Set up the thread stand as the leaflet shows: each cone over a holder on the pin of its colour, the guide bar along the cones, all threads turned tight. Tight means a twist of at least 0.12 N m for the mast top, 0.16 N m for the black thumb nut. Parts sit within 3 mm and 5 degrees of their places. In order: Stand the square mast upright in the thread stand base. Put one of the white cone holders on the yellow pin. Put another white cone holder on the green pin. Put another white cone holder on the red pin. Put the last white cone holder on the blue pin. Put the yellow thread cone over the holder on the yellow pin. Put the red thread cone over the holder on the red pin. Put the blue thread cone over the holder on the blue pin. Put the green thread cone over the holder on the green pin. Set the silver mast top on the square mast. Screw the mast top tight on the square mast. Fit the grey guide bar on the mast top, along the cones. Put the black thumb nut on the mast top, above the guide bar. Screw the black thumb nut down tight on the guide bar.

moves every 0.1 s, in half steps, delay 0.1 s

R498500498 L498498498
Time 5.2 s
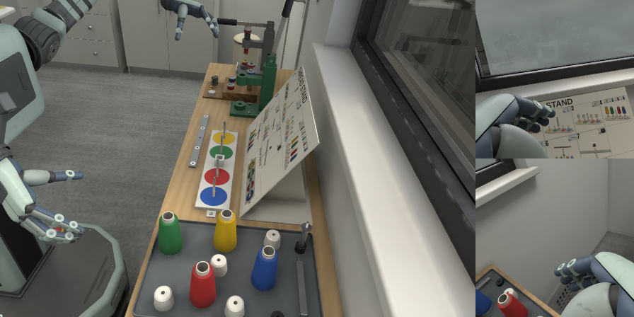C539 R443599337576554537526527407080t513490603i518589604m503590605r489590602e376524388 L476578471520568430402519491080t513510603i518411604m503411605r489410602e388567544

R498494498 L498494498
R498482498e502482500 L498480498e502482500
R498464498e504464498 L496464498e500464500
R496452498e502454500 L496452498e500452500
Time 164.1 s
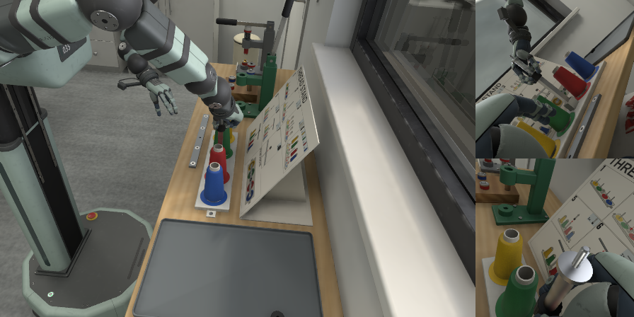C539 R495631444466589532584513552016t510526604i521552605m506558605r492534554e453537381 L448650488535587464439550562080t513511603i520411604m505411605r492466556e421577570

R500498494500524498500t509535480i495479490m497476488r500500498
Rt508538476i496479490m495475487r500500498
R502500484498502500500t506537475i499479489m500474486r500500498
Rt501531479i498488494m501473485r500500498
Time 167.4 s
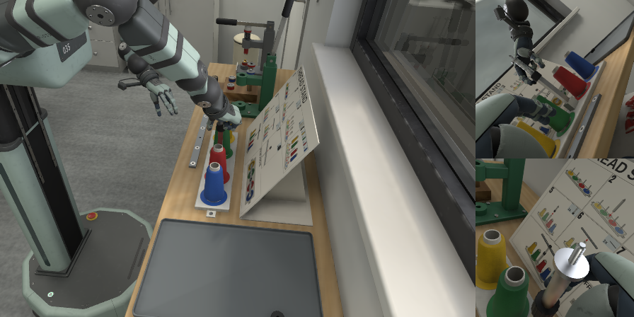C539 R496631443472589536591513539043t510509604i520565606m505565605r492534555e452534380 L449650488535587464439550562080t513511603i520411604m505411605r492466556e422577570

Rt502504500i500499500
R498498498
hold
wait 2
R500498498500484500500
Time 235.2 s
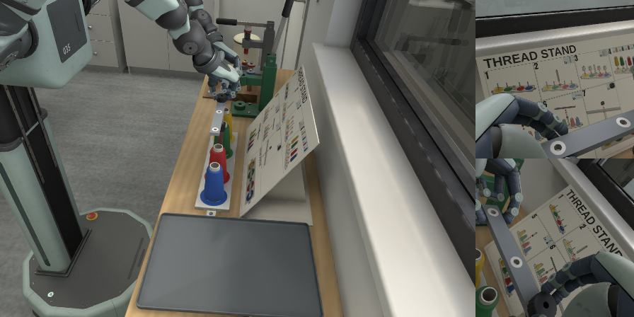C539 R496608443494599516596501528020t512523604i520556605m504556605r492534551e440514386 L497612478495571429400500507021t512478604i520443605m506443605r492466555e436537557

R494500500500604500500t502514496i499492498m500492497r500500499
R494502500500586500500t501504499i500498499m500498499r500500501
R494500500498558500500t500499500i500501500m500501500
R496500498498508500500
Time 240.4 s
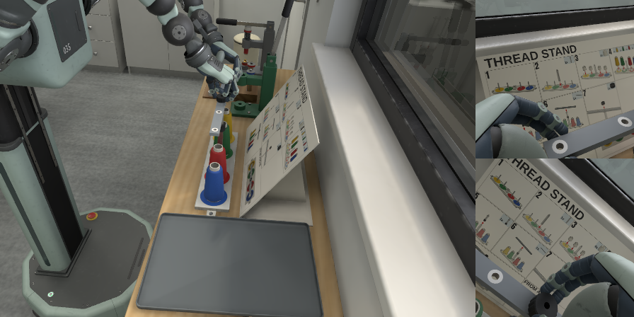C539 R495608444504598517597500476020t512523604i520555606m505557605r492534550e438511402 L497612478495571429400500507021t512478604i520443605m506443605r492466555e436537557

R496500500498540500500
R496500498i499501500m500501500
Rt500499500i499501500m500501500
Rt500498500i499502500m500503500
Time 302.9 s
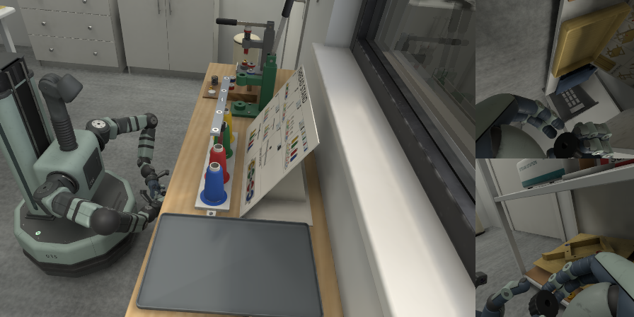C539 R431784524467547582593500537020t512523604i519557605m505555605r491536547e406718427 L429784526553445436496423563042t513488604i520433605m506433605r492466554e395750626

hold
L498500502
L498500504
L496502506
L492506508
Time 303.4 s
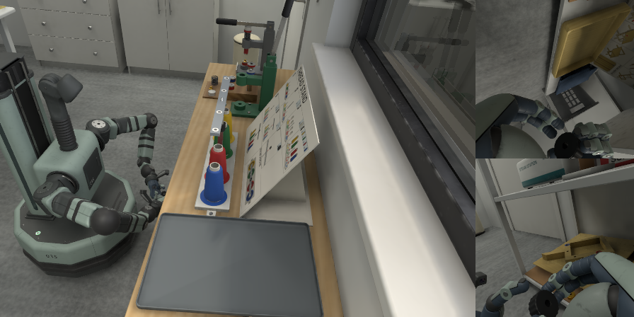C539 R431784524467547582593500537020t512523604i519557605m505555605r491536547e406718427 L429784527553445436496423563042t513488604i520433605m506433605r492466556e395750627

L488512512
L486514516
L486512518
L492506516506502494500e484496514
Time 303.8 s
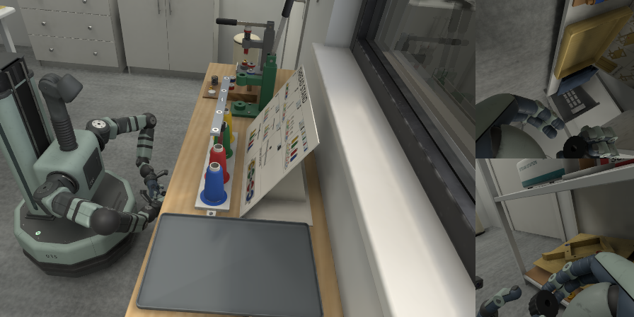C539 R431784524467547582593500537020t512523604i519557605m505555605r491536547e406718427 L427787529553445436496423563042t513488604i520433605m506433605r492466556e393751628

R500498498 L500502512512506488500e486488514
R498490492498496496500 L506498516518510478500
R496480486492490492500 L508496524527512470500
R496474484482478482500 L507496530535514463500
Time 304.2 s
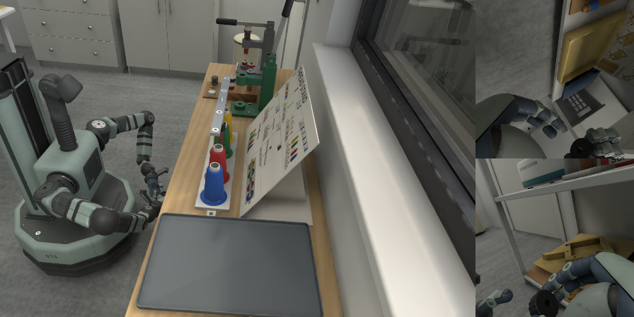C539 R431783523467548581592499538020t512523604i519557605m505555605r491536547e405717426 L426788532546446429492418557042t513488604i520433605m506433605r492466556e390748631

R496472486474468474500 L507496532539516459500
R496476488471464469500 L509494532539518457500
R498480490471462467500 L509494532539518457500
R498482492471462467500t501519494r500501500 L509494532541518459500
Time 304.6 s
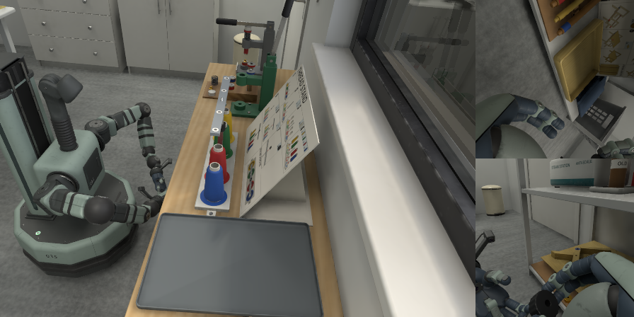C539 R430779520462566564582492557020t512523604i519557605m505555605r491536547e402705429 L427787539522457412471411536042t513488604i520433605m506433605r492466556e384739636

R496482494469462467500 L507492530539516459500
R494482494469462467500 L507490530539516457500
R494482492471462467500 L507492530541518457500
R494480490471462467500 L507492528541518459500
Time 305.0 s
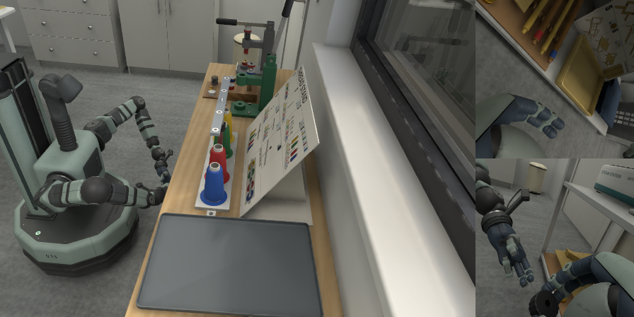C539 R430776517466587536559491580020t512523604i519557605m505555605r491537547e399692438 L429787545500482402446417515042t513488604i520433605m506433605r492466556e377732639

R494478488471464469500 L507492528539518457500
R492480488476470476500 L505490528539518457500
R494484490484480484500 L505492528541516457500
R496490494492490492500 L506492526539516459500
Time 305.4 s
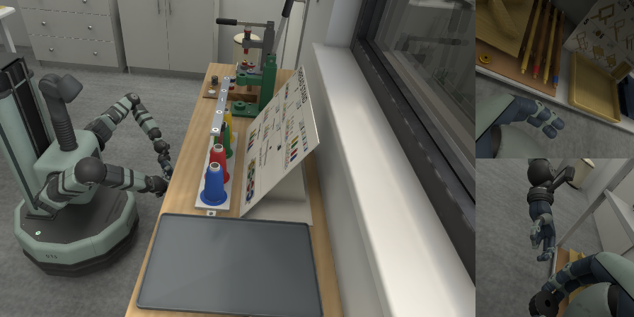C539 R429772514480598509535498594020t512523604i519556605m505555605r491537547e393681447 L430786552486514402423436502042t513488604i520433605m506433605r492466556e370730642

L504492526539518459500
L504492526539518457500
L504492526539516457500
L504492524539516459500
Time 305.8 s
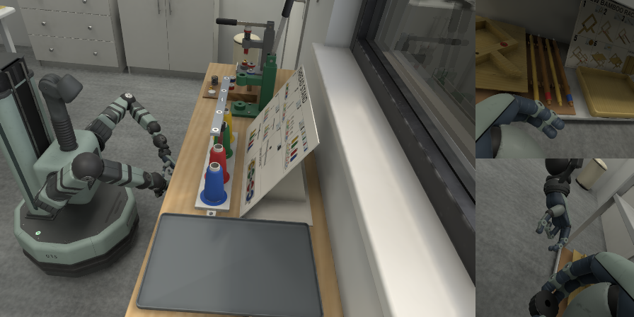C539 R429770513483598505531500595020t512523604i519556605m505555605r491537547e392679448 L431786558484546413407464498042t513488604i520433605m506433605r492466556e364732643

L502492522537516463500
L502494518529512471500
L502496514520508476500
L500496510516506482500
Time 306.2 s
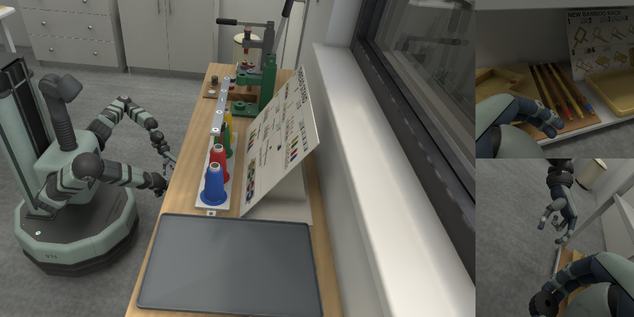C539 R429770513483598505531500595020t512523604i519556605m505555605r491537547e392679448 L432786564492570429400491502042t513488604i520433605m506433605r492466556e359737644

L500496508512506488500
R500498498 L500498504506504494500
hold
hold
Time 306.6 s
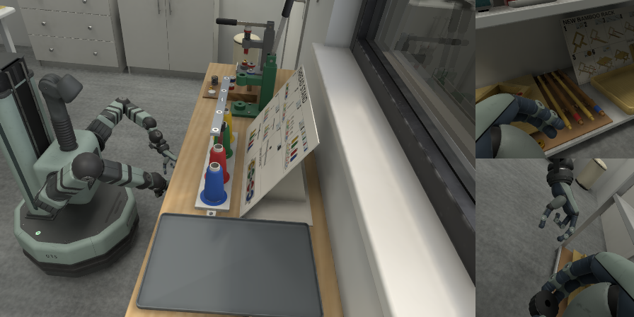C539 R429770513483598505531500595020t512523604i519556605m505555605r491537547e392679448 L432786566496577436400500506042t513488604i520433605m506433605r492466556e357739644

hold
hold
L498498498
hold
L498498498
L498498498
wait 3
R498496500 L500496500
R498490500i499489497m501492497e502494496 L500490500e500488500
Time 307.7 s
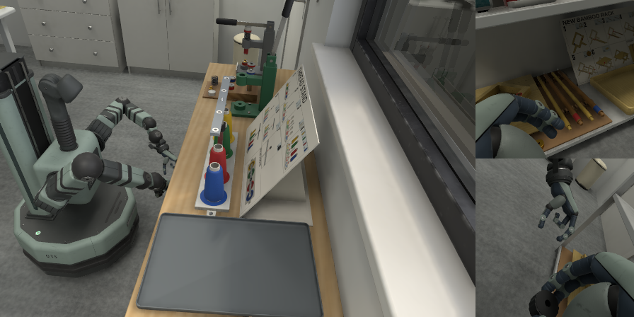C539 R429770513483598505531500595020t512523604i519556605m505555605r491537547e392679448 L432786565496577436400500506042t513488604i520433605m506433605r492466556e357739644

R500482500e504486496 L498482500e500480500
R500476500e504478498 L498474500e500474500
R500470500e502472500 L500470500e502470500
R498464498e500466500 L500464498e502464500
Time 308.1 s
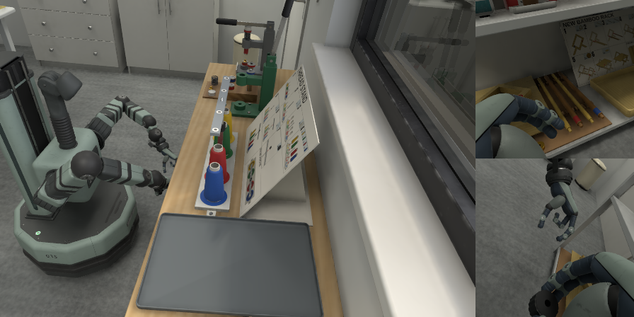C539 R429767513483598505531500595020t512523604i520556605m506556605r491537547e392676447 L432782566496577436400500506042t513488604i520433605m506433605r492466556e357735644

R498458498e500462500 L500458498e502460500
R498454500e498458500 L498452500e500458500
R500448500e496456500 L498446500e498458500
R500450500e498458500 L498452500e500458500
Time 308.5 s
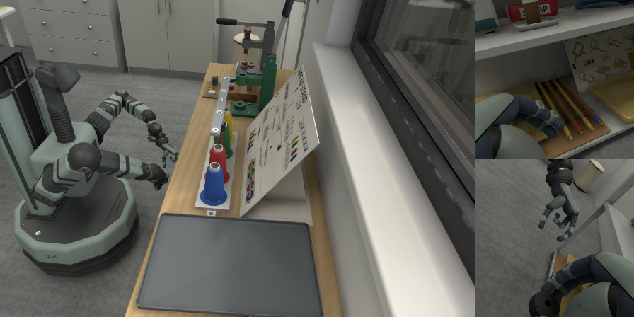C539 R429758513483598505531500595020t512523604i520556605m506556605r491537547e391668447 L432773565496577436400500506042t513488604i520433605m506433605r492466556e357727644

R500456500e500460500 L500456500e502458500
R498462498e502462500 L500460500e502460500
R498462498e502462500 L500460498e502460500
R500458500e502460500 L498458498e500458500
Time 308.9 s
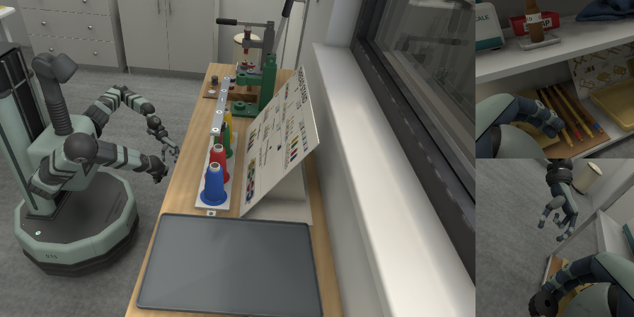C539 R429749513483598505531500595020t512523604i520556605m506556605r491537547e391659447 L432764566496577436400500506042t513488604i520433605m506433605r492466556e357719644

R500456500e502460500 L498456500e500456500
R498456498e500458500 L498456500e500456500
R498460498e502460502 L500458500e502458500
R498458500e502460502 L500456500e502458500
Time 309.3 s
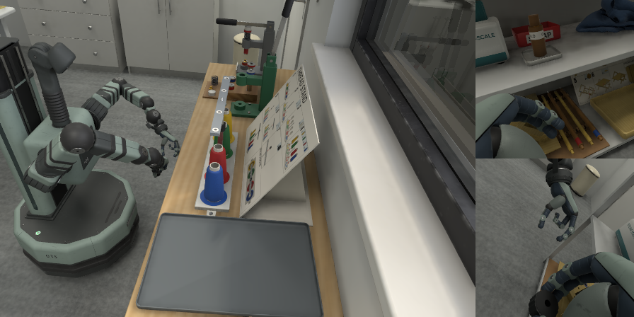C539 R429739513483598505531500595020t512523604i520556605m506556605r491537547e391650447 L432755566496577436400500506042t513488604i520433605m506433605r492466556e357710644

R500458500t503519493i498489496e502460500 L500458500e500458500
R500458498e502460500 L498460498e500458500
R498458498e500460500 L498456498e500458500
R498460500e502462500 L498460500e500458500
